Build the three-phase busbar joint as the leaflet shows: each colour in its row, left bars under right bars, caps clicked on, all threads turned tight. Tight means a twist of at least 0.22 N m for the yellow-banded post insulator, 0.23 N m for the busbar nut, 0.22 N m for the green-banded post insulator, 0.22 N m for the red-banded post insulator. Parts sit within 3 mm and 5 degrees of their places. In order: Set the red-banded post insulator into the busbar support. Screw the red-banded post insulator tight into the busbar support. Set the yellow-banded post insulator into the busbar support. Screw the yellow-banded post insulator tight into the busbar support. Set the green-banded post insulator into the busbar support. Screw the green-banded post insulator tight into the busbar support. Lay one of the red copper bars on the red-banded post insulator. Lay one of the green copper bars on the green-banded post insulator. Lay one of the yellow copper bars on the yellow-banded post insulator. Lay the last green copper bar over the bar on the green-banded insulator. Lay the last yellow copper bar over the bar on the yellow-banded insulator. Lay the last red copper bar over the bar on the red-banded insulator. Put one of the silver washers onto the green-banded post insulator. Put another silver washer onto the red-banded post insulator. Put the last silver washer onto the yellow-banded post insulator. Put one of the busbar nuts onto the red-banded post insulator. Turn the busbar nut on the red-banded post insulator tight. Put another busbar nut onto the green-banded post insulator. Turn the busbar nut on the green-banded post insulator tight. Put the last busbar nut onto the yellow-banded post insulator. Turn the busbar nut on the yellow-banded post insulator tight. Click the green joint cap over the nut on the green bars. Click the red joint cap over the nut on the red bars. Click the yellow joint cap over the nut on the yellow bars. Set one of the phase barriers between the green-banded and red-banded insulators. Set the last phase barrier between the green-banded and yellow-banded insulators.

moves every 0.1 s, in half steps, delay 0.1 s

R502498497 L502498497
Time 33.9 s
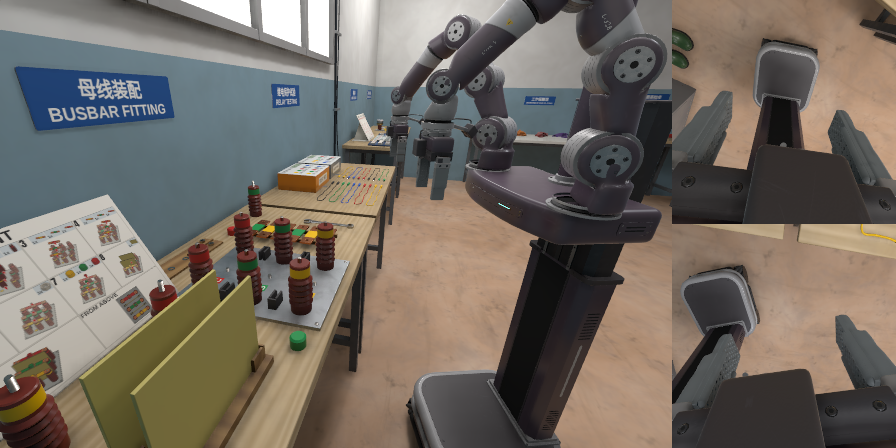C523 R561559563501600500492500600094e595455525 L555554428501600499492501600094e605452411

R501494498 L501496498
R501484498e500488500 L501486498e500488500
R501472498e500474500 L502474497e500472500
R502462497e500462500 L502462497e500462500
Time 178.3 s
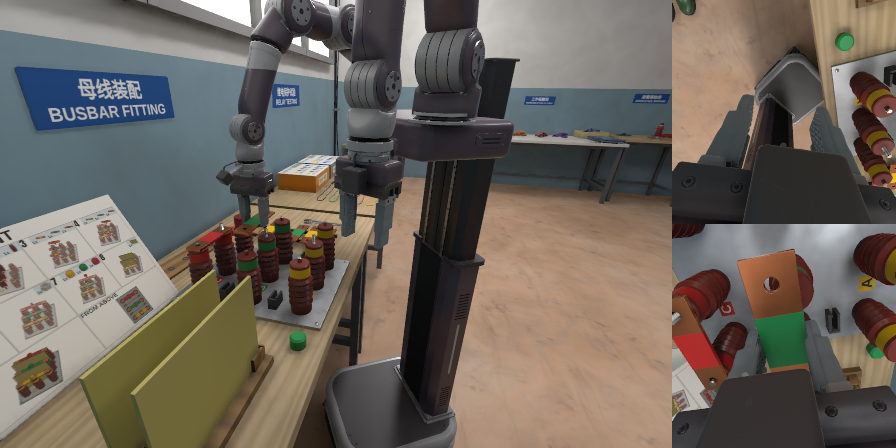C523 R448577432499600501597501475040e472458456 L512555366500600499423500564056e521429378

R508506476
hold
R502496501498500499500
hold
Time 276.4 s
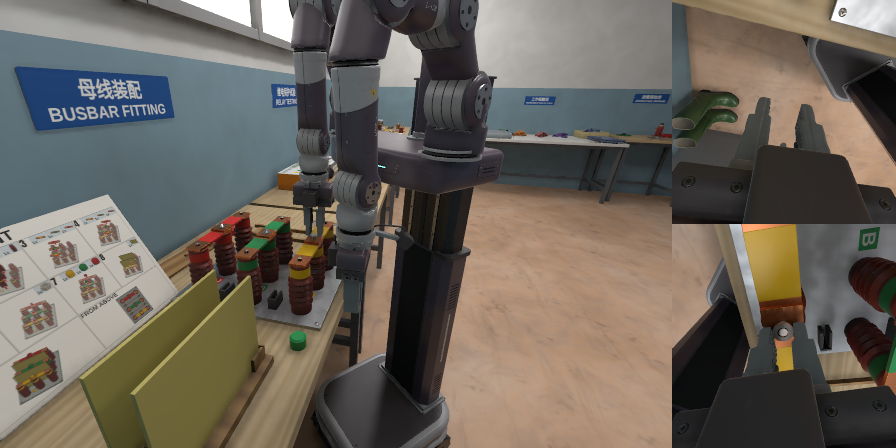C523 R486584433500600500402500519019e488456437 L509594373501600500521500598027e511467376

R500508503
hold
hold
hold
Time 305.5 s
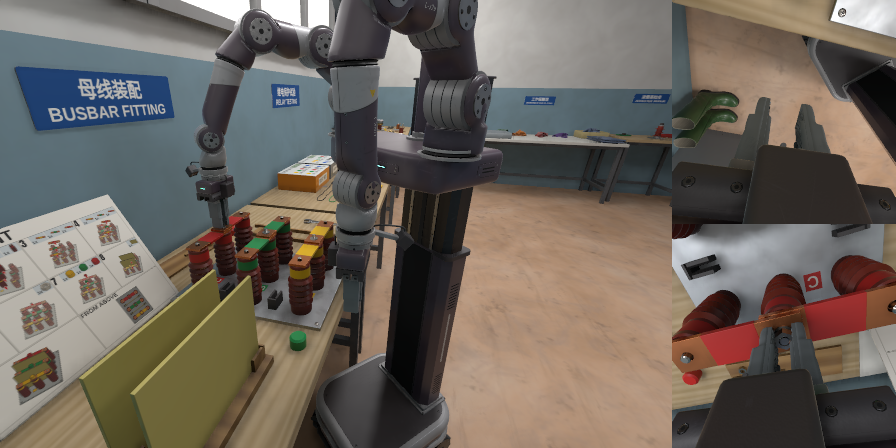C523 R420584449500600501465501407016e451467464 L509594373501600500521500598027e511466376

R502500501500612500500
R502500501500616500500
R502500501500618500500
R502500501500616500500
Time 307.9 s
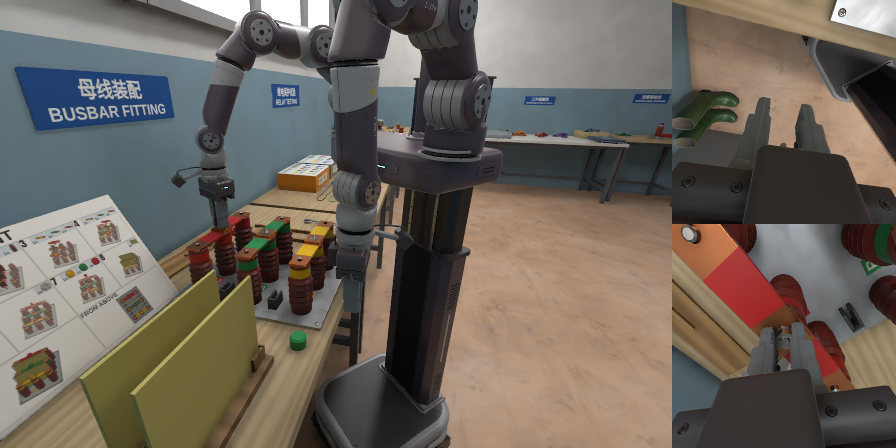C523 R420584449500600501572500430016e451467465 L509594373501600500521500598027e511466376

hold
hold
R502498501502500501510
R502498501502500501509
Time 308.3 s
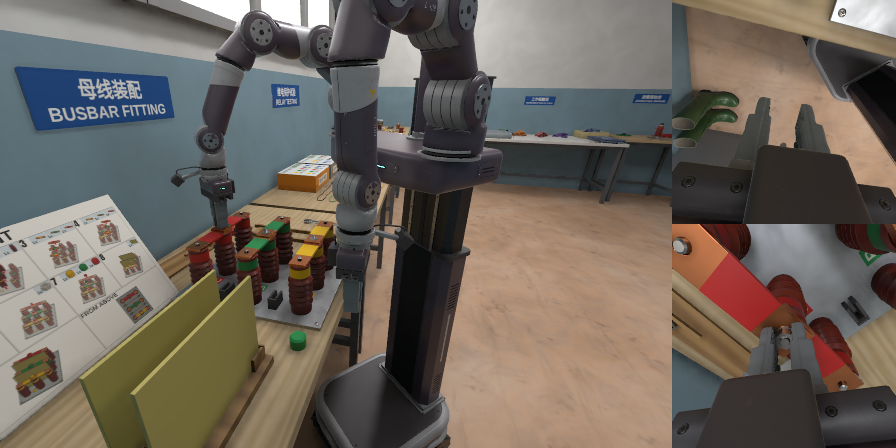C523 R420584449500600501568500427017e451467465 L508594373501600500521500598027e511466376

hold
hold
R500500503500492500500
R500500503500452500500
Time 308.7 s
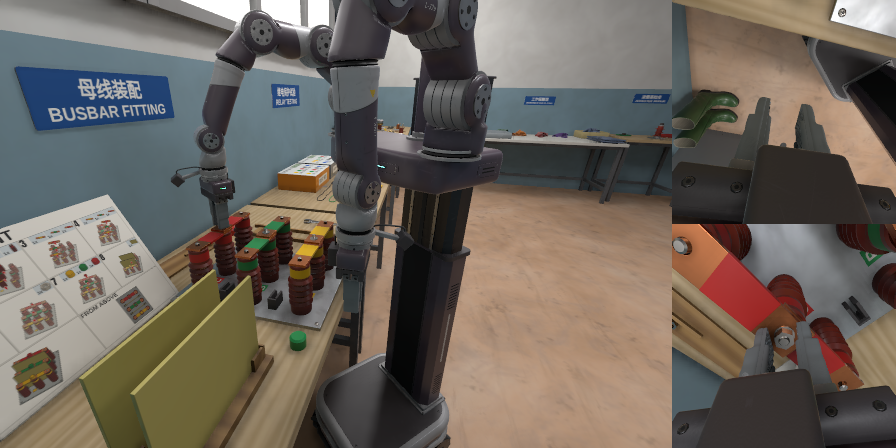C523 R420584449500600502569501427025e451467464 L509594373501600500521500598027e511466376

R502498501500408500500
R503498500498386499500
R502498501498384499500
R502498501500384500500
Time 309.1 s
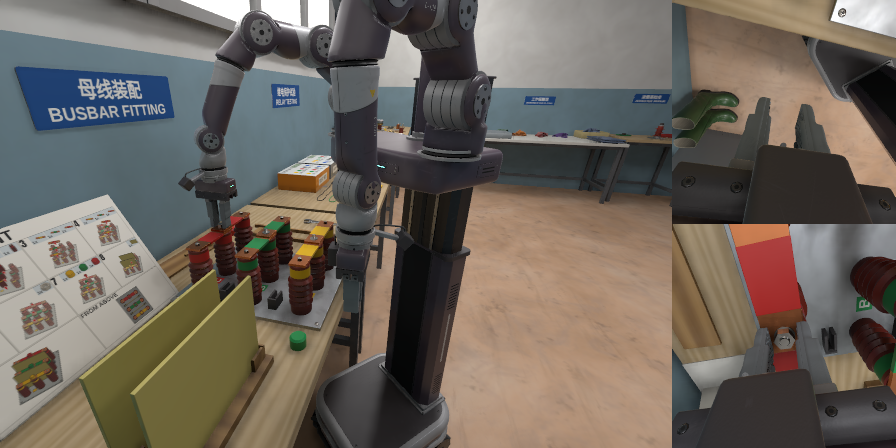C523 R420584449500600501599500486025e451467465 L509594373501600500521500598027e511466376

R502498501500382500500
R502498501500382500500
R502498501500384500500
R503498502501384498500
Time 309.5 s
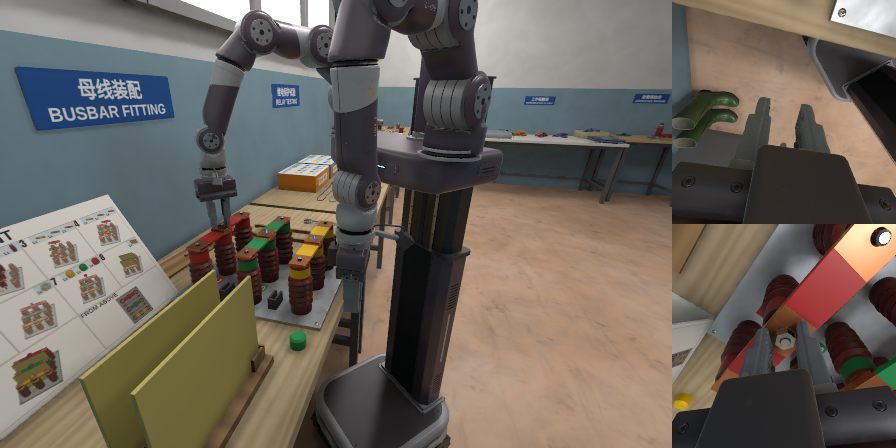C523 R420584449500600501574500567025e451467465 L509594373501600500521500598027e511466376

R503498502501384498500
R502498501500382500500
R502498501500382500500
R502500501500384500500
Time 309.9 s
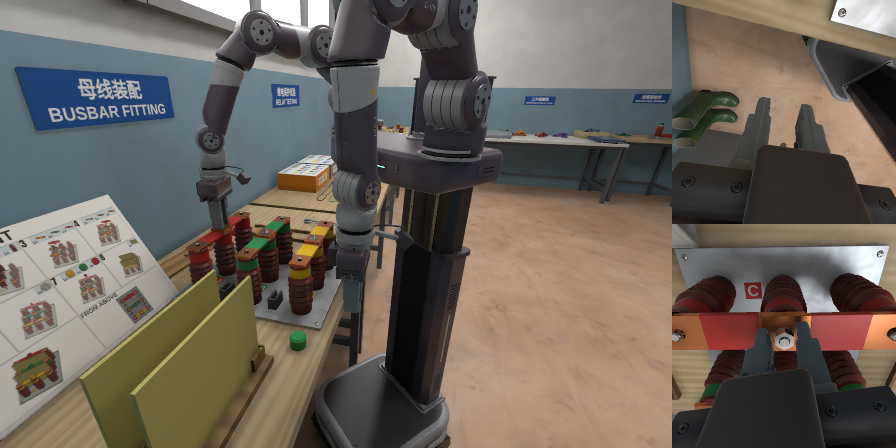C523 R420584449500600501497499600025e451467465 L508594373501600500521500598027e511466376

R502500501500384500500
R502498501500384500500
R502498501501384498500
R502498501501384498500
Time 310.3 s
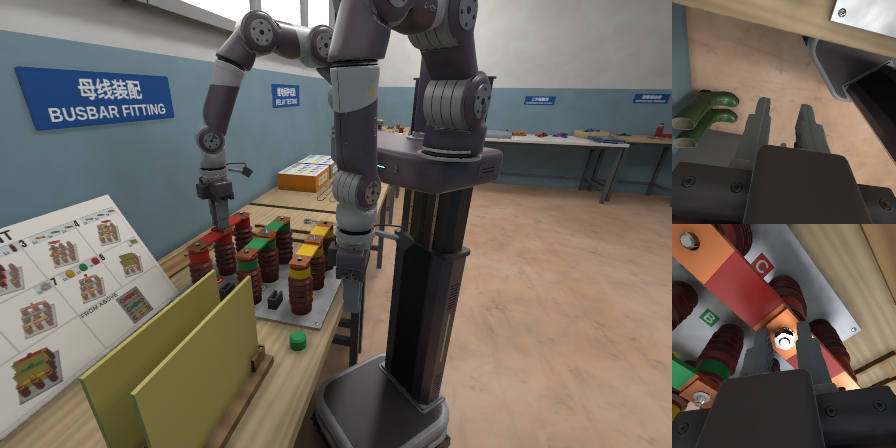C523 R420584449500600501421499562025e451467465 L508594373501600500521500598027e511466376

R502498501500384500500
R502498501500384500500
R502498501500384500500
R502498501500382500500
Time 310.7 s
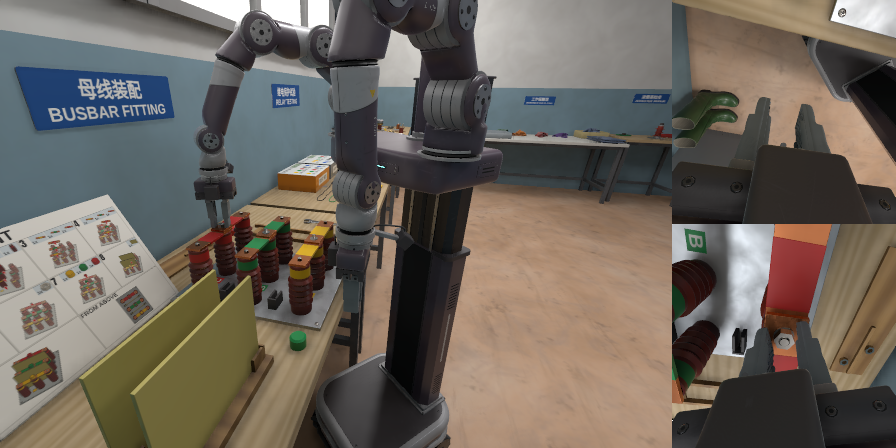C523 R420584449500600501402501480025e451467465 L509594373501600500521500598027e511466376

R502498501500382500500
R502498501500384500500
R502498501500392500484
R502498501500430500500
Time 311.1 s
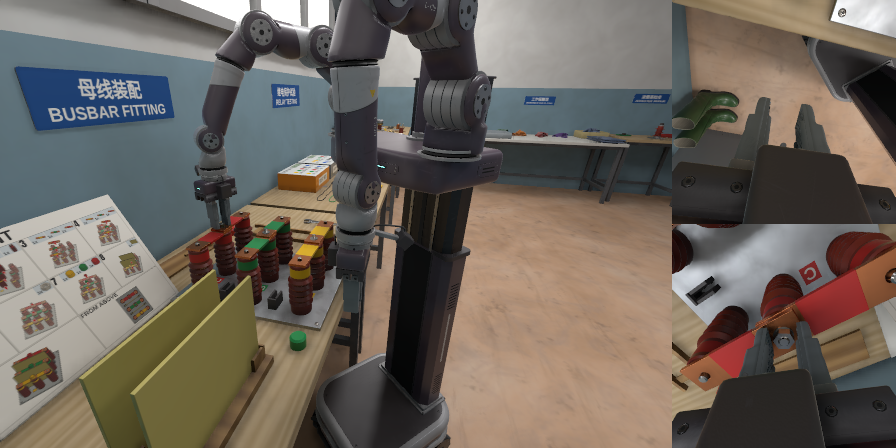C523 R420584449500600501452501412025e451467464 L509594373501600500521500598027e511466376

R502498501
hold
R502498501500508500500
R502498501500546500500
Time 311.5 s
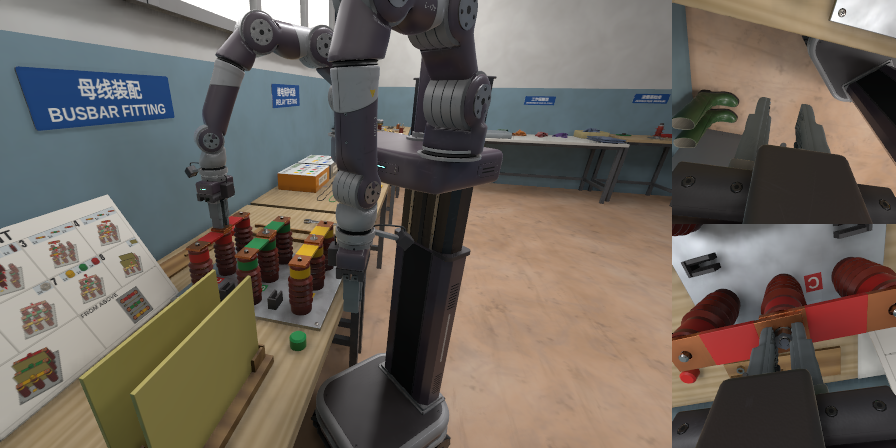C523 R420584449500600501470501405016e451467464 L508594373501600500521500598027e511466376

R502498501499588502500
R502500501499608502500
R502500501500612500500
R502500501500612500500
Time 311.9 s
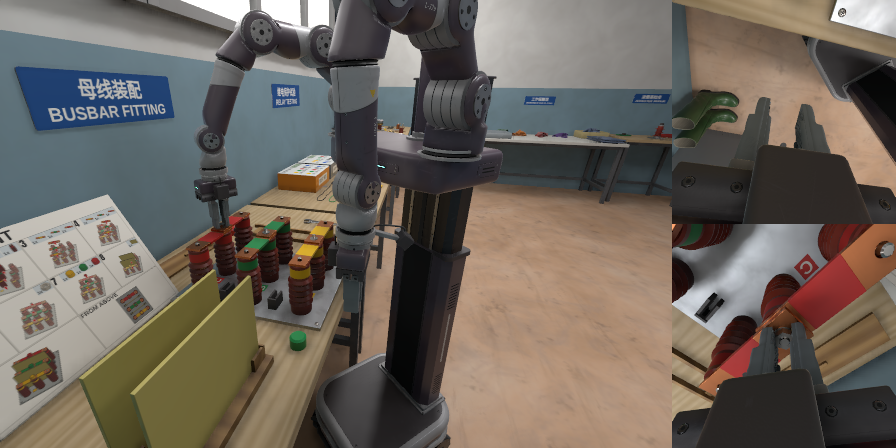C523 R420584449500600501419501441016e451467465 L509594373501600500521500598027e511466376

R502500501499612502500
R502498501499612502500
R502498501500612500500
R502498501500612500500
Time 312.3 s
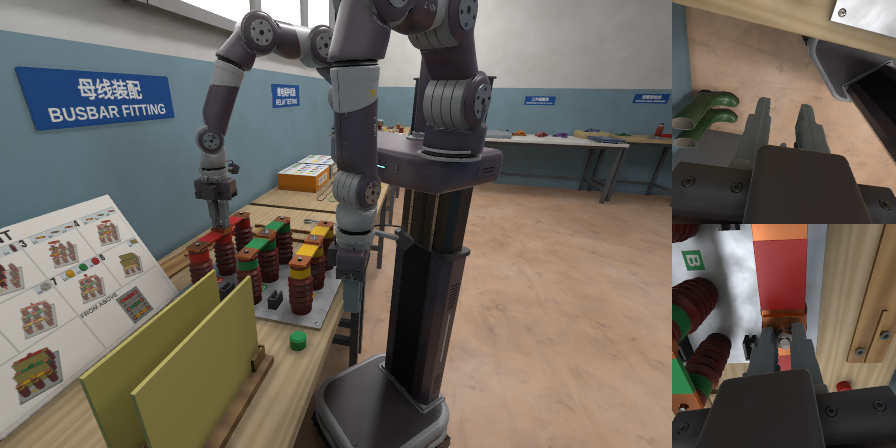C523 R420584449500600501402500520016e451467465 L508594373501600500521500598027e511467376

R502498501499612502500
R502498501502610501500
R502498501502610501500
R502498501499612502500
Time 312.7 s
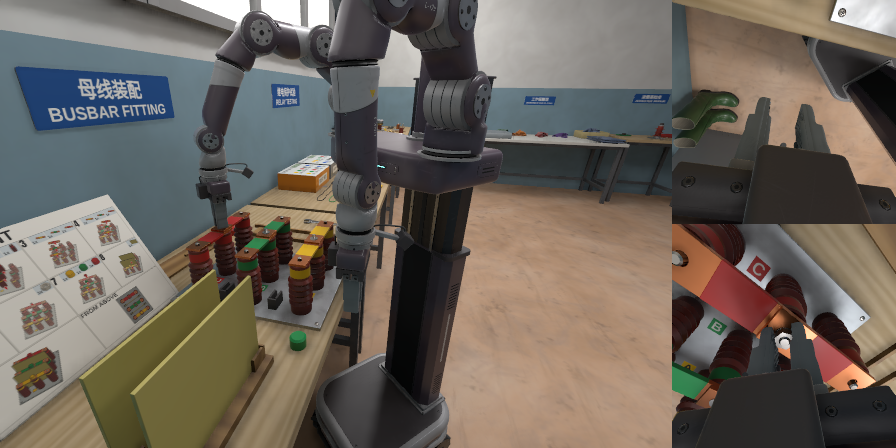C523 R420584449501600501440499580016e451467465 L509594373501600500521500598027e511466376

R502498501499612502500
R502498501502612501500
R502498501502610501500
R502498501499612502500
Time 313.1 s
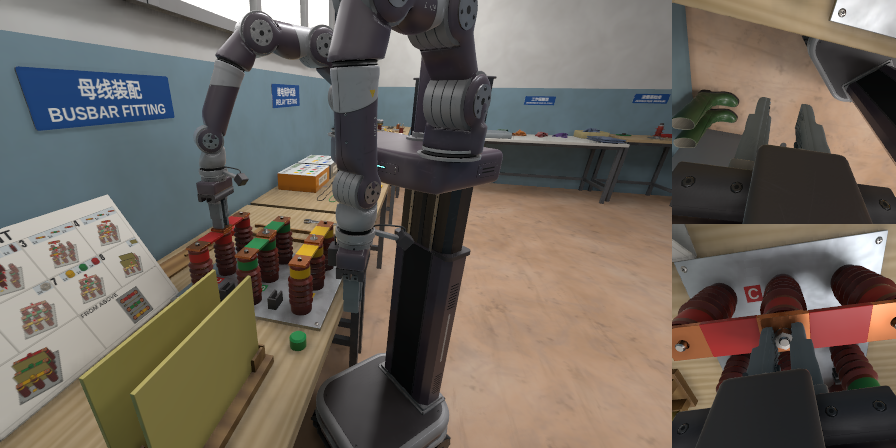C523 R420584449501600501529499596016e451467465 L508594373501600500521500598027e511466376

R502498501499612502500
R502498501500612503500
R502500501500604500500
R502500501500568500500
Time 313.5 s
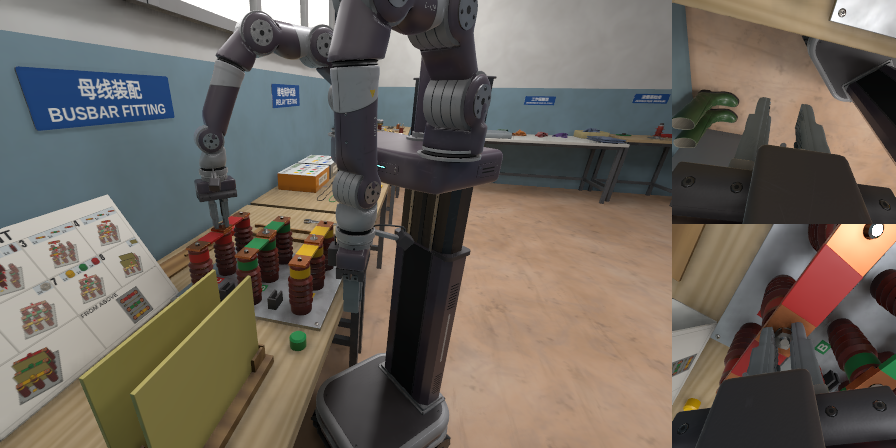C523 R420585449500600501590499544016e451467465 L509594373501600500521500598027e511466376

hold
hold
hold
R502498501500506500510
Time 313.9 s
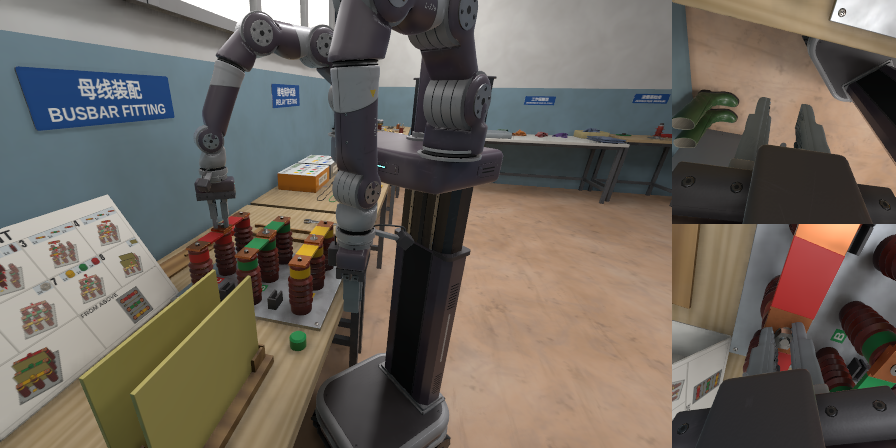C523 R420585449500600501596499527017e451468465 L509594373501600500521500598027e511467376

R502498501500504500508
hold
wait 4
R500500503
hold
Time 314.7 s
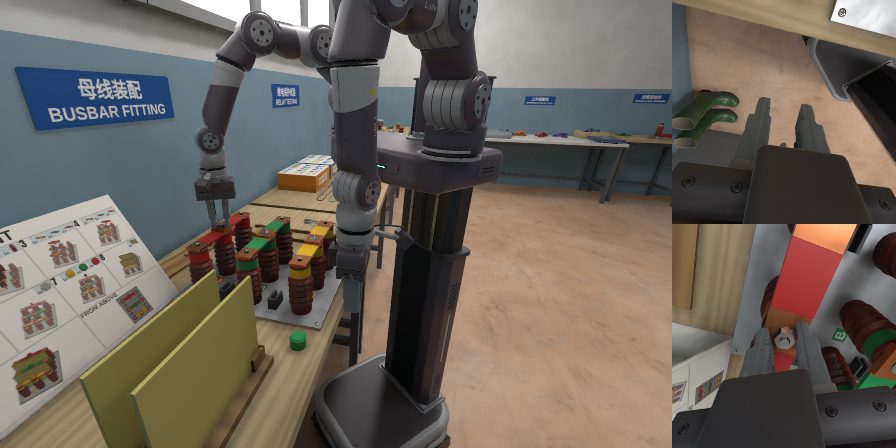C523 R420584449501600501597499525025e451468465 L509594373501600500521500598027e511466376

hold
hold
R503484502
R499472504
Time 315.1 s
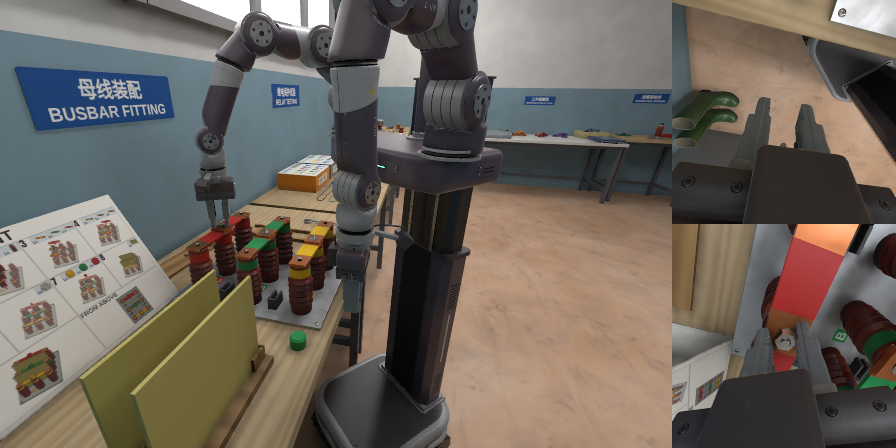C523 R420584449501600501597499525025e451468465 L508594373501600500521500598027e511466376

R487472515499498502500
R469480529500494500500
R443488552500480500500
R420494570500462500500
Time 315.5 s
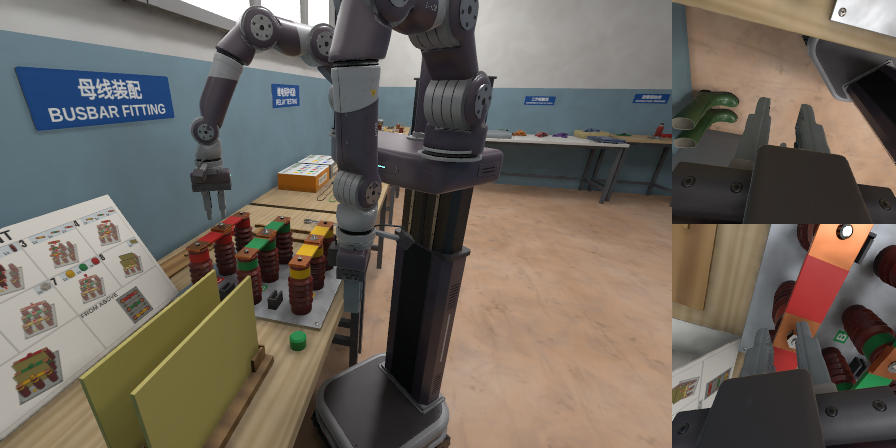C523 R415579453500600501596500529025e451465468 L509594373501600500521500598027e511466376

R408500584500448500500
R405508587500440500500
R406522585500436503500
R413542580500436503500
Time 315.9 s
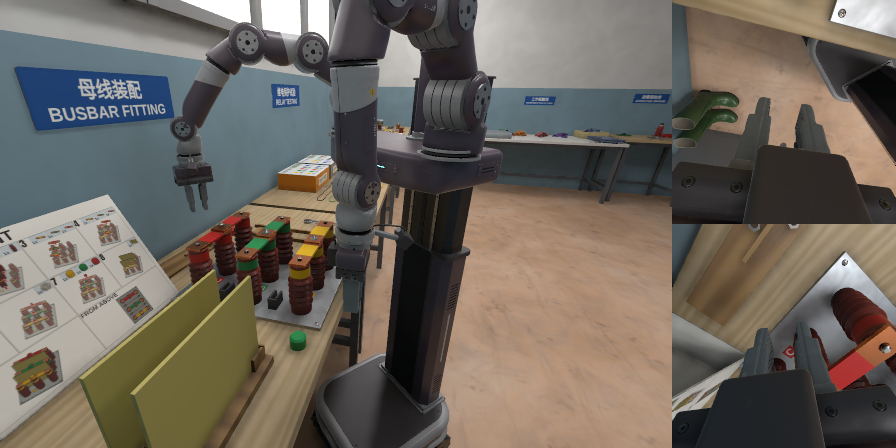C523 R395580471501600500577499563025e442471479 L508594373501600500521500598027e511466376

R426570568500436503500
R444594553500438503500
R465606534500446503500
R482606519500458503500
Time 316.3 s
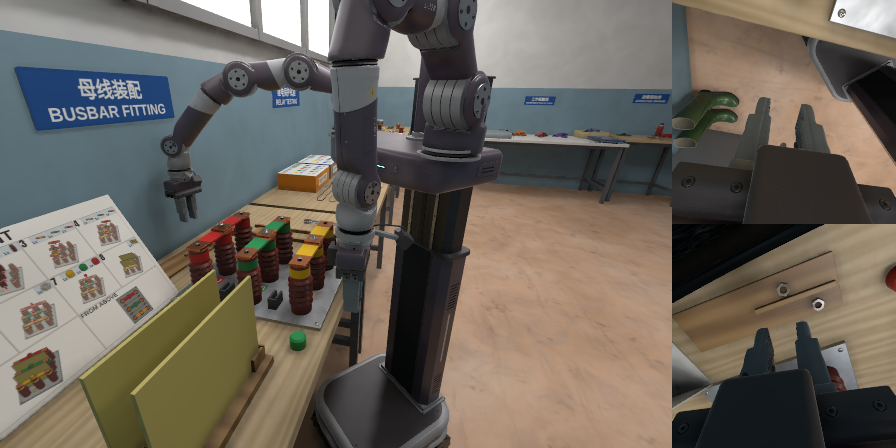C523 R380597484501600500541500591025e433491488 L508594373501600500521500598027e511466376

R494584508500474503500
R500556503
R501528498
hold
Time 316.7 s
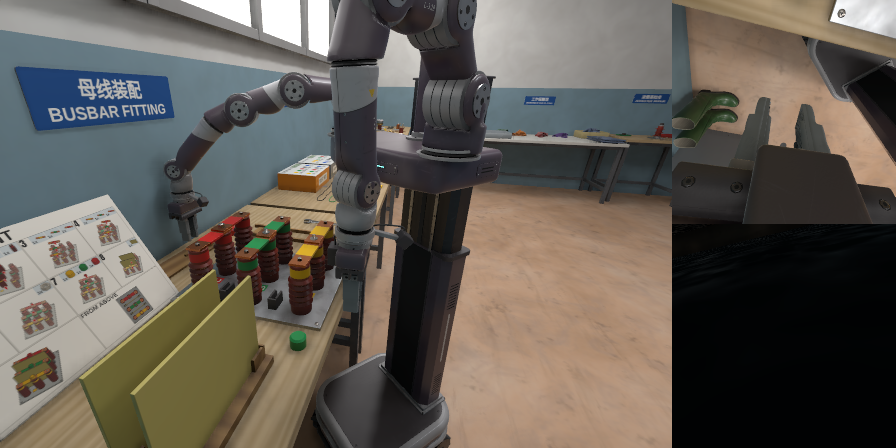C523 R378612486501600500526500596025e432511490 L508594373501600500521500598027e511466376

hold
hold
hold
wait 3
R505510496500498500500
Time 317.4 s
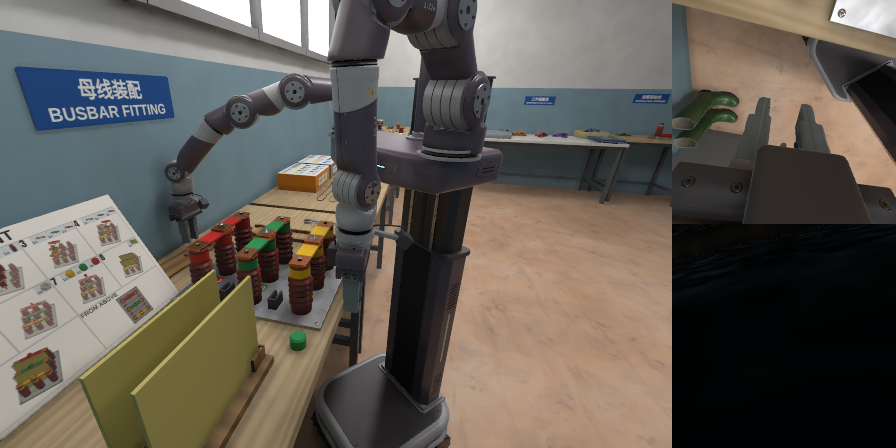C523 R378613486500600500526500596025e432512490 L508594373501600500521500598027e511466376

R506522495
R505524496
R503522500
R503518500
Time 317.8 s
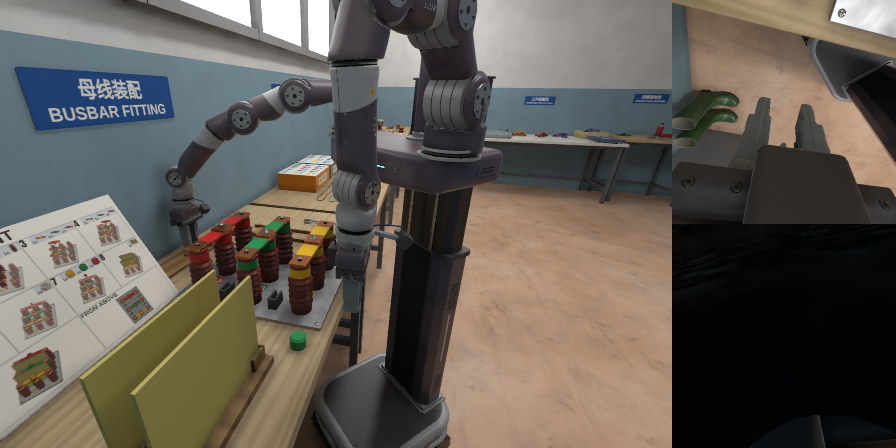C523 R379618485500600500526500597025e432516489 L508594373501600500521500598027e511466376

R503512500
R504510501499500502484
hold
R503510500500500500500
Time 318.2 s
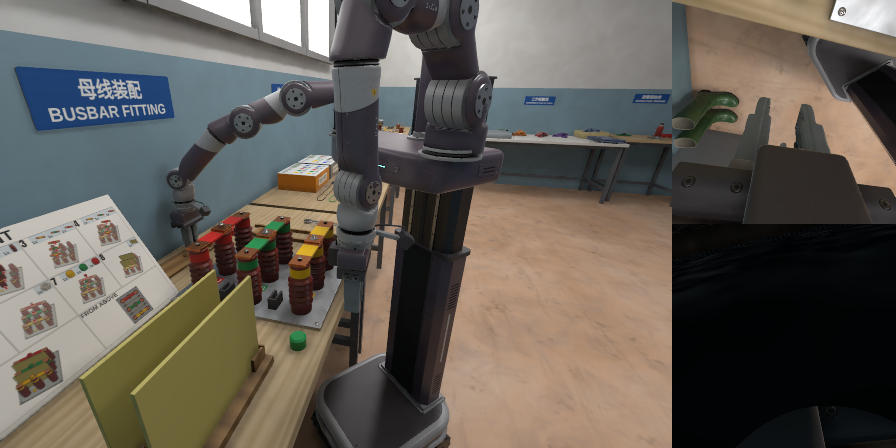C523 R379619485500600500526500597008e433519489 L509594373501600500521500598027e511467376

hold
hold
hold
R503510500499500502516
hold
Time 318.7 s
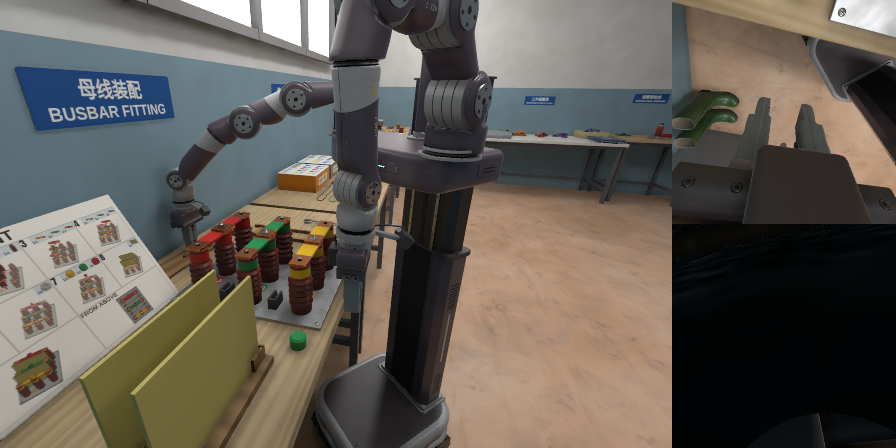C523 R379619485500600500525500597007e433519489 L509594373501600500521500598027e511467376

hold
hold
hold
hold
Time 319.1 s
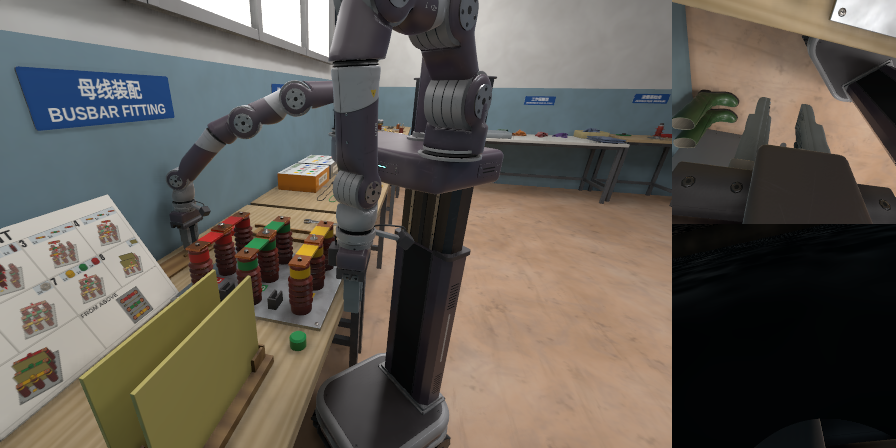C523 R379619485500600499525501597023e433519489 L509594373501600500521500598027e511467376

R504496501503498500500
R504480501503492500500
R502472501502464501500
R504472501500434500500
R507476500500410500500
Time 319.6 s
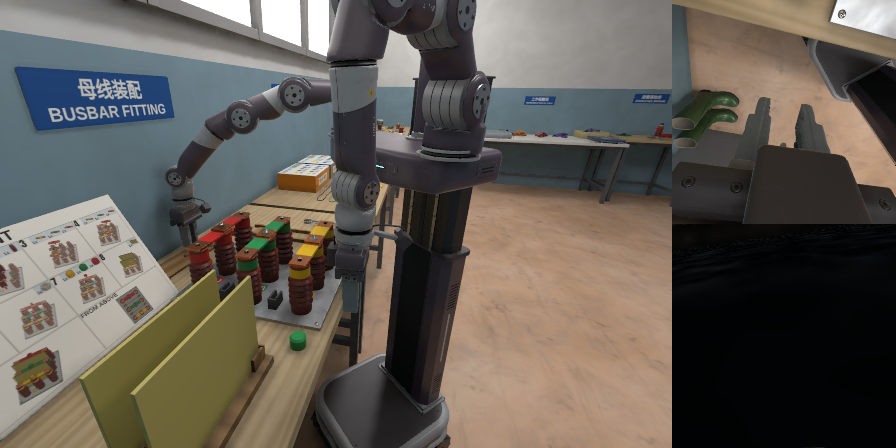C523 R378616485500600500514500599023e432515489 L508594373501600500521500598027e511466376

R504478501502394501500
R503480500502390501500
R503480500500388500500
R503480500500390500500
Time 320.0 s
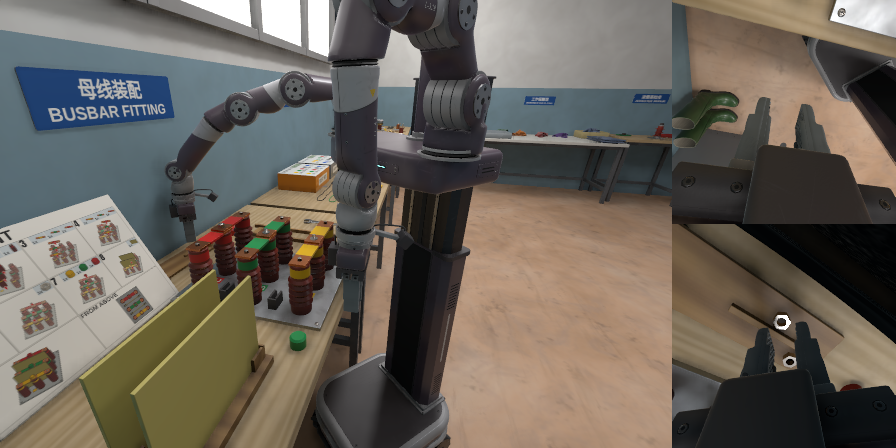C523 R379612485500600500443499582023e432510489 L509594373501600500521500598027e511466376

R506482499502392501500
R507490497502398501500
R508500499500408500500
R508510499500426500500
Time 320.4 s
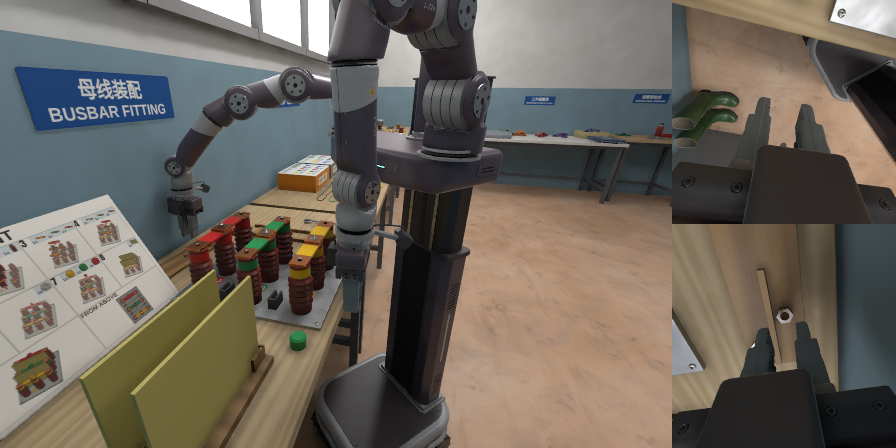C523 R379609484500600500401500516023e432506489 L508594373501600500521500598027e511466376

R506514499500444500500
R503510500500470500500
hold
hold
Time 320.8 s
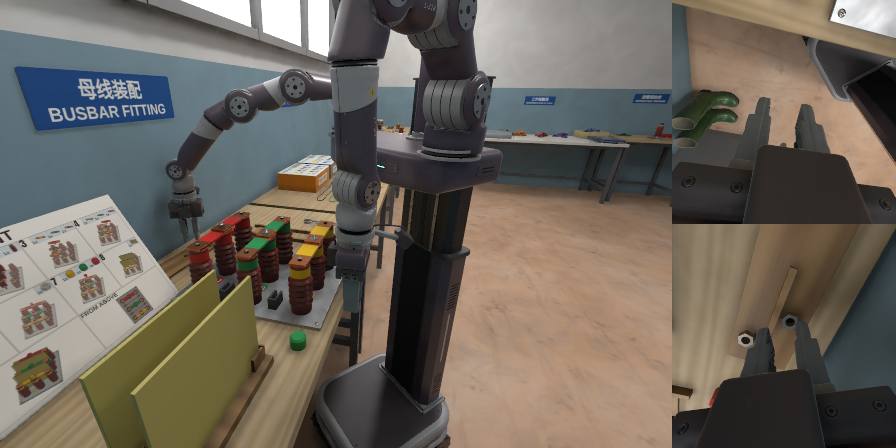C523 R380612484500600500403500474023e432508489 L508594373501600500521500598027e511466376

R504496501502500501500
hold
hold
R500500500500526500500
